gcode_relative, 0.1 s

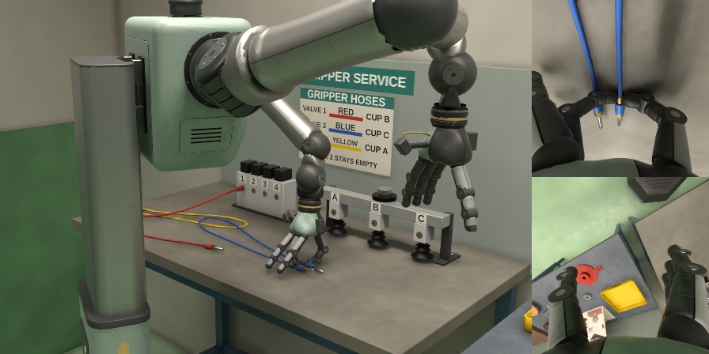R 403 -357 311, 0 0 -100, 0 100 0, 126, tips 0 -75 145, 23 74 147, 0 74 147, -23 74 147. L 399 166 0, -9 -12 -99, 97 21 -11, 6, tips 0 12 128, 23 -103 129, 0 -11 130, -23 -101 130. Base. Camera -275 -1223 645, 36 90 -25, 93 -37 0

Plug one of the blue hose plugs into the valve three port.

T2 G91 G1 X0.0 Y0.0 Z0.0 A0.0 B0.0 C0.0 S0.0
T2 M100 (thumb) 0.0 -1.1 -1.9
T2 M100 (index) 0.0 1.2 1.5
T2 M100 (middle) 0.0 3.5 -3.4
T2 M100 (ring) 0.0 1.1 1.0
